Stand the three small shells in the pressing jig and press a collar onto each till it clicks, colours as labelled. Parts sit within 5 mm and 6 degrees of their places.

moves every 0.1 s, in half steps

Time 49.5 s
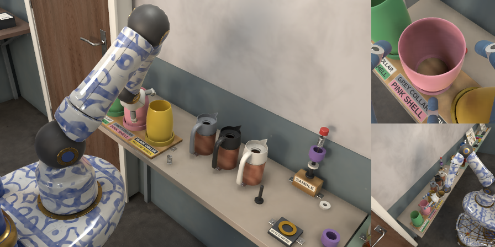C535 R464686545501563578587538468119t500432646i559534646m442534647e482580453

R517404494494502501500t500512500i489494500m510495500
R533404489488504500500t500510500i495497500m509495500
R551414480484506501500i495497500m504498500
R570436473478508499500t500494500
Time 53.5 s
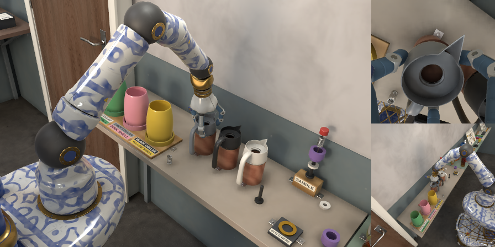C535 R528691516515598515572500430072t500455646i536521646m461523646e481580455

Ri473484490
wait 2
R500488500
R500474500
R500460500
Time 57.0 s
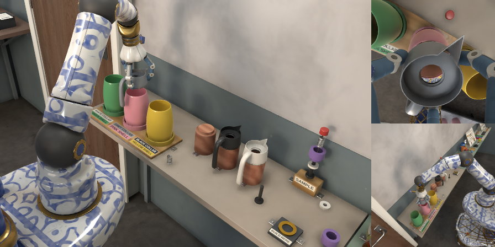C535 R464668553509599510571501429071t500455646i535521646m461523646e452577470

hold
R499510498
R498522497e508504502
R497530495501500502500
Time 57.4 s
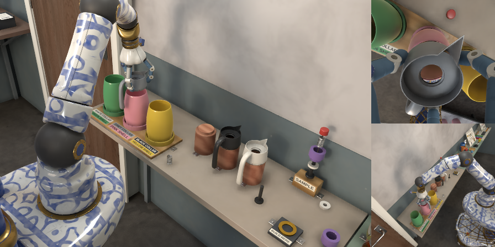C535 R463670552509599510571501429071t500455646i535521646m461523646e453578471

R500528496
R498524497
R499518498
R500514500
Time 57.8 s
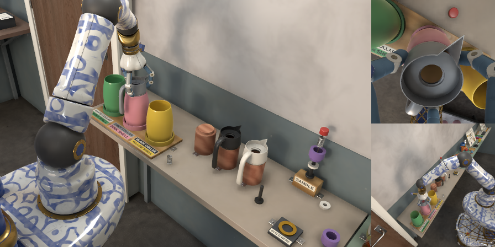C535 R463675552509599511571501429071t500455646i535521646m461523646e454579471

R500512500
R500508500
hold
hold
R500508500i475483491
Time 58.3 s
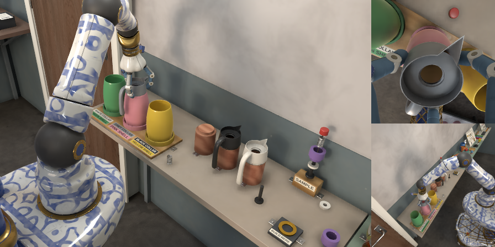C535 R463676552509599511571502429071t500455646i535521646m461523646e454579472

R500514500
R500518500
R500522500
R500526500i474485491m528483491
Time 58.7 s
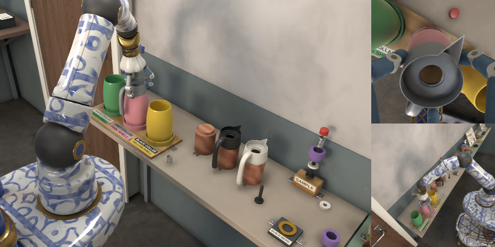C535 R463677552509599512571502429071t500455646i536520646m462523646e454579472

R500530500
R500532500
R502530499
R502522499
R502512499
R502500499
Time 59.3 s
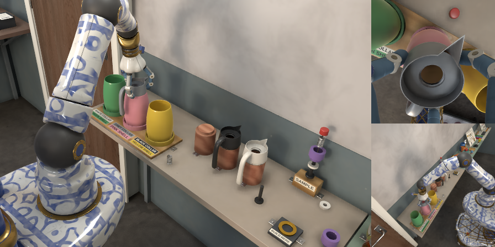C535 R463677552509599512570502429071t500455646i536521645m462524646e454579472

R502490499
R501482502
R500478500
R500486500
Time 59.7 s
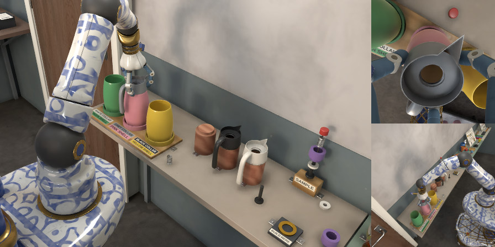C535 R463675552509599511571502429071t500455646i536521646m462524646e454578471

hold
hold
hold
R499506498
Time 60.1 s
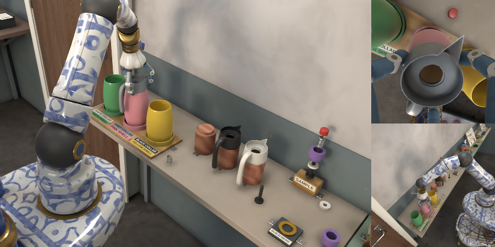C535 R463673552509599511571502429071t500455646i536521646m462524646e453578471

R499512498
R500516500
R502514499
R501508497
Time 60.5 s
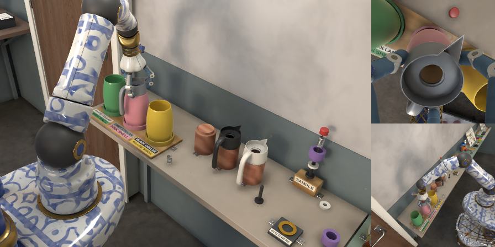C535 R463677552509599511571502429071t500455646i536521646m462524646e454579472

R499502498
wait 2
Rt500517496i480488494m521486494
Rt500506499i493496499m507495499
Rt500499500i501500500m499500500
Rt500499500i501501500m499501500
Rt500498500i501501500m499501500
Rt500498500i502501500m499501500
Rt500495500i506503500m496502500
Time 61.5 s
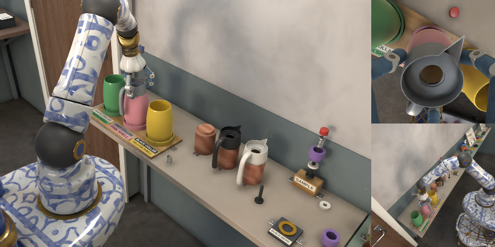C535 R463677552509599511571501429077t500452646i538522646m460526646e454579472

Ri507503500m495501500
Rt500498500m497500500
Ri502501501
hold
hold
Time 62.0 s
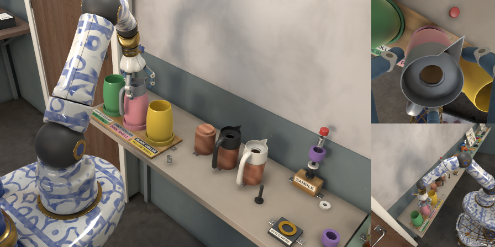C535 R463677552509599511571502429086t500449646i544525646m456526646e454579472

R502484499t500496500i503502500m496501500
R505466497
R520450487
R539444476502500499500
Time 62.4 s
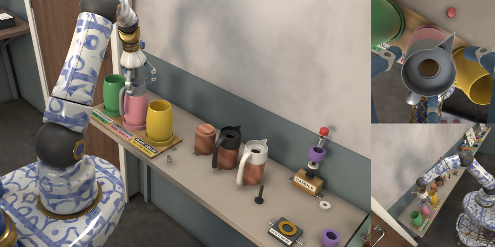C535 R464672551509599511571502429092t500446646i546527647m453527646e454577469

R565458460
R582480447e530478453
R594500442502500499500e535484457
R594510439501500497500e531488462
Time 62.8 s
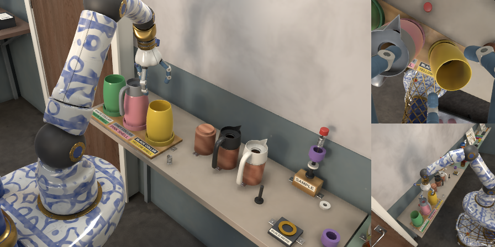C535 R481666541509599512571502429093t500445646i547527646m452527646e459572460

R593516441501500497500e529490468
R593518441
R593518441501500497500
R593518441
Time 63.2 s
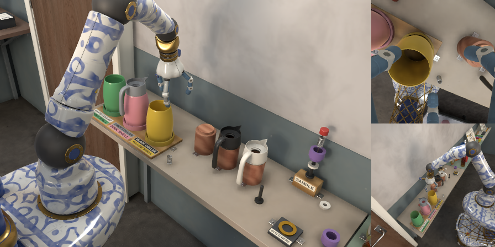C535 R500669528511599513571501430093t500445646i547527646m452527646e465570453

R593518441501500497500
R595518441
R595518441501500497500
R593518441
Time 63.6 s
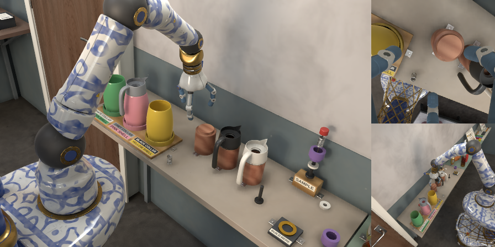C535 R520673515512598513571501430093t500445646i547527646m452527646e472571449

R591518442502500496500e544514473
R591518442
R585516447
R573514455502500499500
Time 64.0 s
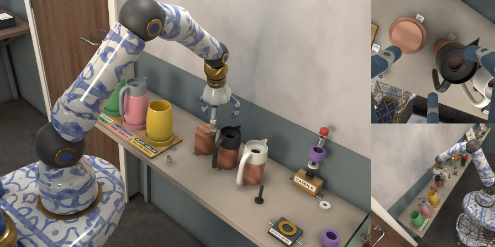C535 R539677503514598514571500430093t500445646i547527646m452527646e481575443

R553510467
R535506476501500497500
R517504489
R507500496
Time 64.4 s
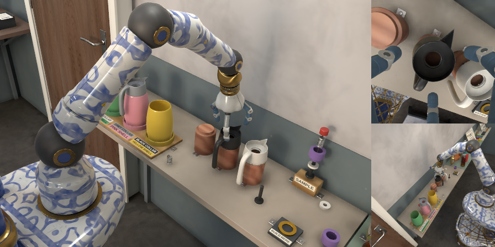C535 R547678498514598515571500430093t500445646i547527646m452527646e485577441

hold
hold
R500514500
R502530499t500504500i497499500m503499500
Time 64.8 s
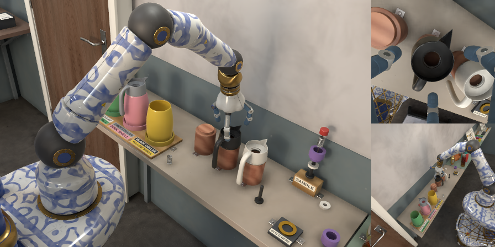C535 R547678498515598515571500430093t500445646i547527646m452527646e486577442

R502544499i495497500m505498500
R500548500t500511500i487492499m514493499
R500544500t500502500i498499500m502499500
R499532498i502501500
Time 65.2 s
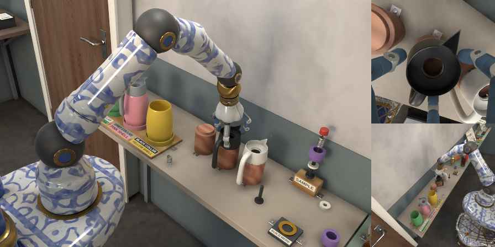C535 R548689498515598515571500430075t500453646i539522646m461523646e489581444

R499518498
hold
hold
Rt500503500i497499500m503498500
Rt500505500i495497500m504497500
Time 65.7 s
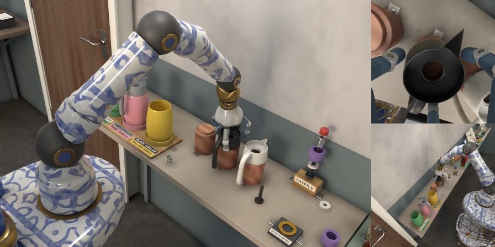C535 R548691498515598515571500430084t500450646i543525646m457525646e490582444

Rm504497500
Rt500505500i496497500m504498500
Rt500501500i500500501m504498500
Rt500503500i495497500m505498500
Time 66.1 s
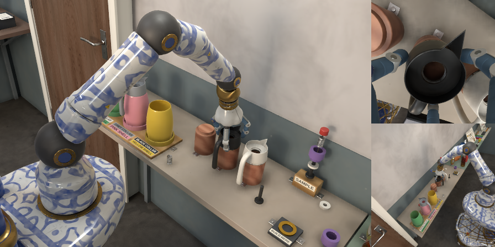C535 R548691498515598515571500430076t500454646i540523647m461523646e490582444

Rt500512498i484491496m515491497
Rt500521496i473484492m524485493
Rt500523494i471483489m528483490
Rt500523494i472484490
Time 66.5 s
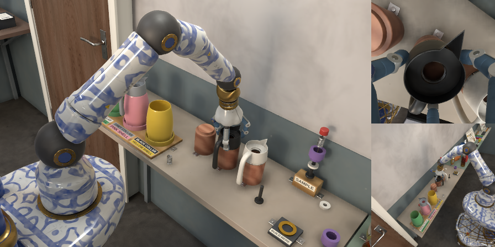C535 R548691498515598515571500430071t500456646i538522646m462521646e490582444

hold
Rm527485491
hold
R500498500
R500488500
R500476500
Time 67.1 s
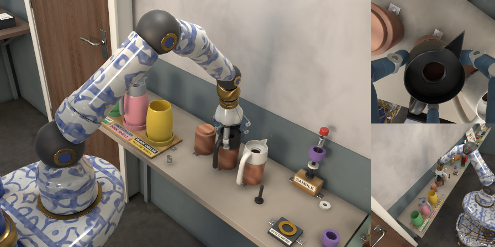C535 R547689498515598515571500430071t500456646i538522646m463522646e489582444

R500462500
R500452500
R500458500
R500470500
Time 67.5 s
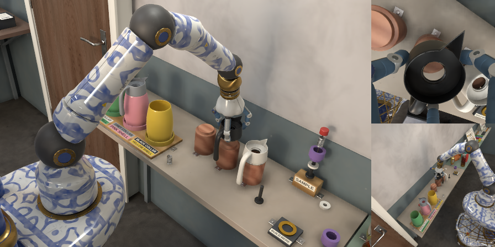C535 R547682498515598515571500430071t500456646i538522646m463522646e486578442

R500484500
hold
hold
hold
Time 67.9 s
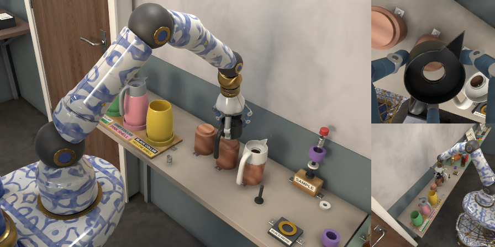C535 R547680498515598515571500430071t500456646i538522646m463522646e486577442

R488496507i473483491m527484491
R472492515e489490497
R449486524
R433482532
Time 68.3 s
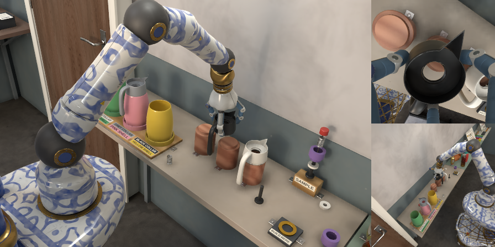C535 R540678501515598515571500430071t500456646i538522646m463522646e483575442

R418476541
R410474544499502503500
R405472544
R406472546
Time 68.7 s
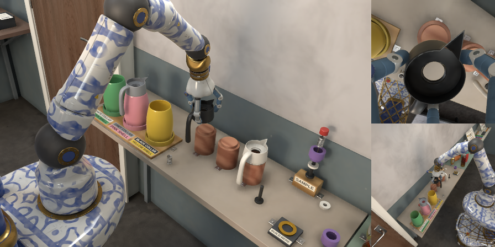C535 R521672511514598515571500429071t500456646i538522646m463522646e472570445

R405474547498502501500
R406474546
R405474547499502503500
R406476546
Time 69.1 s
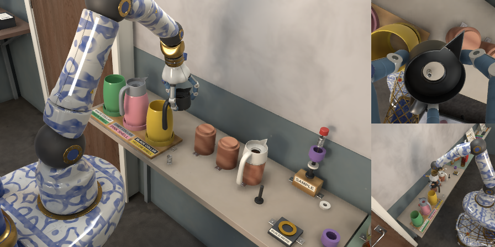C535 R501667521514598514569500428071t500456646i538522646m463522646e463567448

R416482543
R428490535498500501500e484500512
R449500524
R471510513
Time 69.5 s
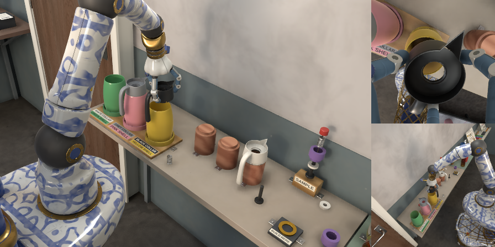C535 R488666527513598513569500428071t500456646i538522646m463522646e458566450

R487510506501500502500
R497504502
hold
hold
hold
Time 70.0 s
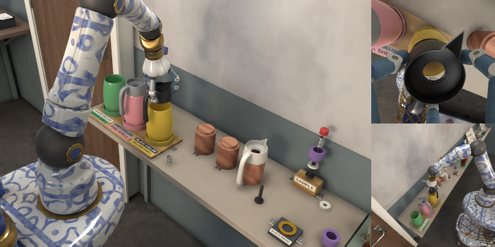C535 R487667528513598514569501428071t500456646i538522646m463522646e458567451

R500510500
R497522499
R497530499498500501500
R497532499
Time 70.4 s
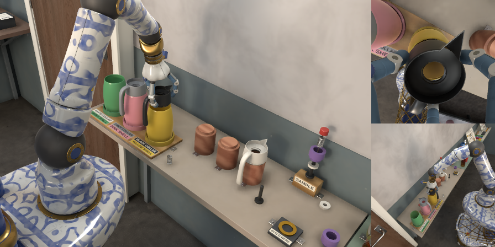C535 R486671528512598513569501428071t500456646i538522646m463522646e459568453

R498526501
R498518501
R499514498
R500514500
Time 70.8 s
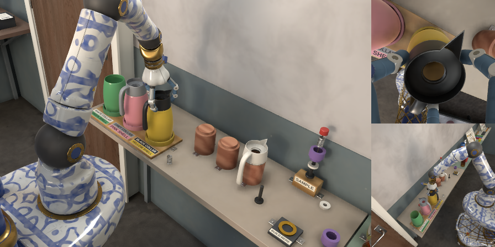C535 R486676528512598513569501428071t500456646i538522646m463522646e460569455

R500508500
Ri473483491m526483491
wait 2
R500508500
R500514500
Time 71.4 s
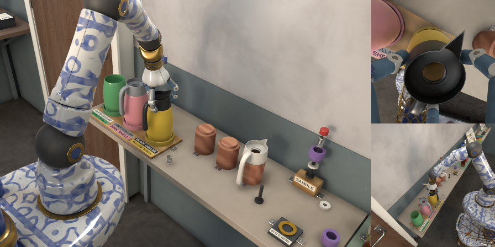C535 R486676528513598513569501428071t500456646i538522646m463521646e460569455

R502518499
R500522500
R500526500i472484491m527484491
R502530499
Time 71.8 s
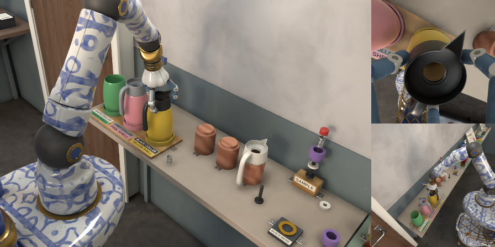C535 R486676528513598514569501428071t500457646i539522646m463522646e460569455

R502532499
R502530499
R503520501
R503510501
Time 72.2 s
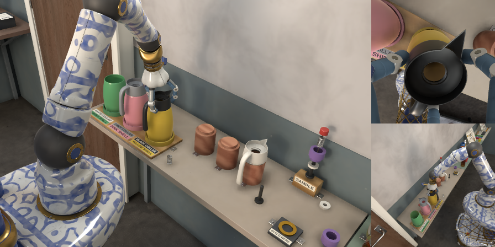C535 R486676528513598514569501428071t500457645i539522645m464522645e460569455

R503500501
R502490499
R500482500
R500478500
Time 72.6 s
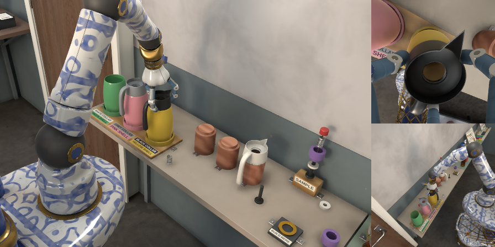C535 R486675528512598513569501428071t500457646i538522646m463522646e459569454

R500486500
hold
hold
R500506500
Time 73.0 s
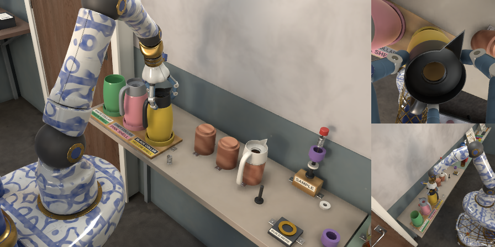C535 R486673528512598513569501428071t500457646i538522646m463522646e459568454

R500512500
R500516500
R499514498
R499508498
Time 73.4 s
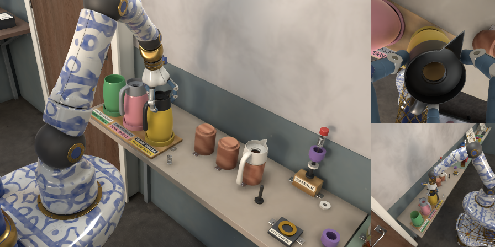C535 R486676528512598513569501428071t500457646i538522646m463522646e459569455

R500502500
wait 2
Rt500516497i479487495m521488494
Rt500506499i493496499m507496499
Rt500499500i500501500m499500500
R500502500t500499500i501501500m499501500
Rt500498500i501501500m499501500
Rt500498500i502501500m499501500
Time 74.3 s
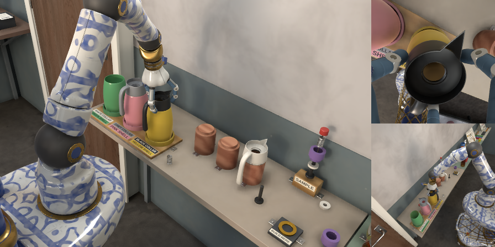C535 R486676528512598513569501428075t500454646i540523646m461523646e459569455

Rt500495500i504502500m495503500
Ri504502500m494503500
Rt500497501m496502501
Ri501501501
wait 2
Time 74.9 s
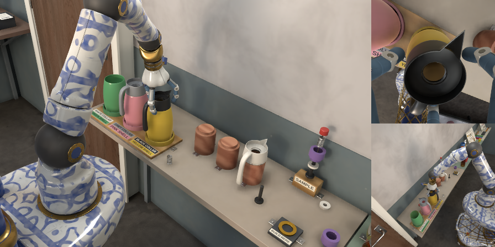C535 R486676528512598513569501428086t500449647i544526647m456526647e459569455

hold
R502484499t500496500i503502500m497501500
R503468498
R517450489499494498500t500496500
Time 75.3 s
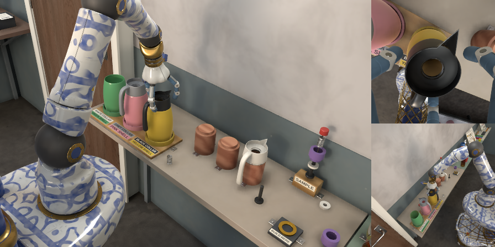C535 R487672528512598513570501428091t500446647i546527647m454527647e459568454

R537444480499486498500
R562454464498476497500i501500500
R581474452497470495500
R591494446495466496500
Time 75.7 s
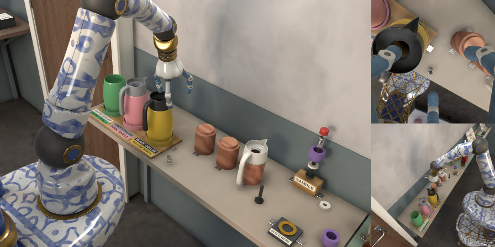C535 R500664520513598514581497442093t500445647i547527647m453527647e460565446

R593506445495464496500e540504473
R593512445496464493500e543508474
R593514445496464493500
R593514445496466493500
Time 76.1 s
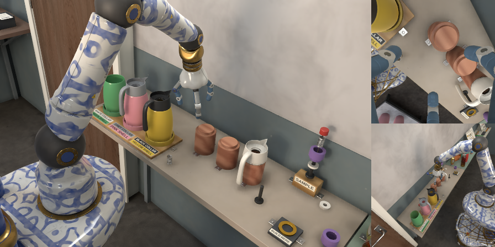C535 R517666509513598514592493462093t500445647i547527647m453527647e469567441

R593514445496466493500
R593514445497464495500
R593514445497464495500
R593514445496464493500
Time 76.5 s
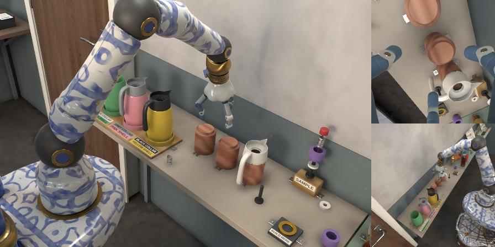C535 R540669496513598514599488490093t500445647i547527647m453527647e479571436

R591514446496464493500
R591516446496464493500e556534468
R591518446496466493500
R581522452497470495500
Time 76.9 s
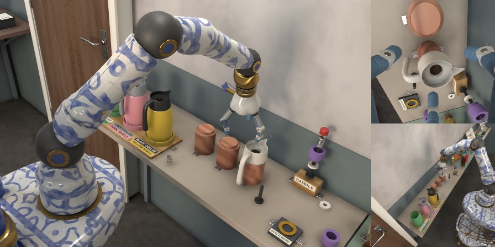C535 R559673484514598515597484515093t500445647i547527647m453527647e490578430

R567526461497476495500
R543528474498484497500
R522524486501490497500
R507514496501496497500
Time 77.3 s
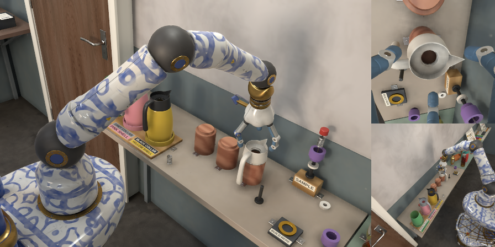C535 R567678480514598515595482526093t500445647i547527647m453527647e497584427

R502506499
hold
hold
R502514499500502500500
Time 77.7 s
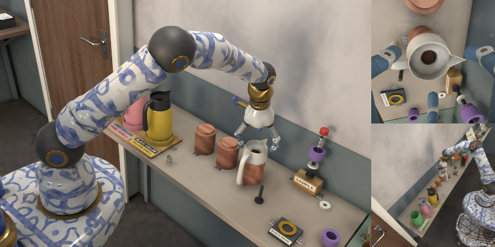C535 R567679480514598515595482526093t500445647i547527647m453527647e497584427

R503528498t500503500i498499500m502499500
R504542500499502498500i497498500m503498500
R502546499t500510499i487492499m513493499
R500542500t500503500i498499500m502499500
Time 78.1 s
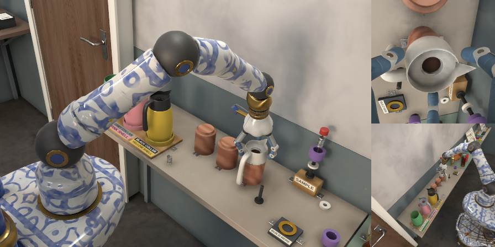C535 R567688479515598514595482525079t500451646i541523647m460523647e500587429

R502532499t500508499i490494499m510495499
R500518500t500497500i504503500m495503500
Rm496502500
Ri505503500m494503500
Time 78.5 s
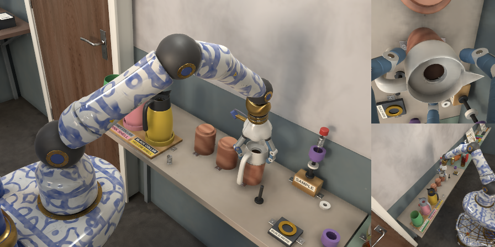C535 R568691479515598515595481525082t500450646i542525646m458525647e501589429

Rt500503500i497498500m503498500
Rt500505500
Ri496497500
Rt500505500i496497500m504498500
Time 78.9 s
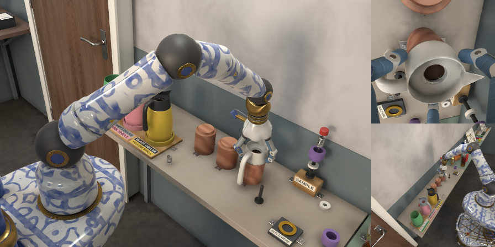C535 R568691479515598515595481525076t500453646i540523647m460523647e501589429

Ri495497499m505497499
Rt500512498i484491496m516491496
Rt500521496i474485492m526485492
Rt500523494i471483490m529483490
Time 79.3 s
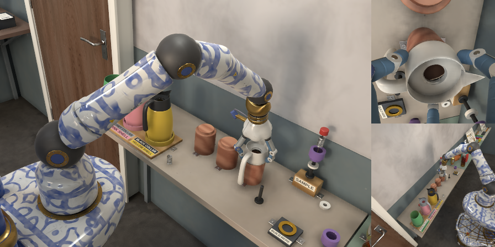C535 R568691479515598515595481525072t500456646i538522646m462522646e501589429

Ri472484491
hold
hold
R499488498
R500476500
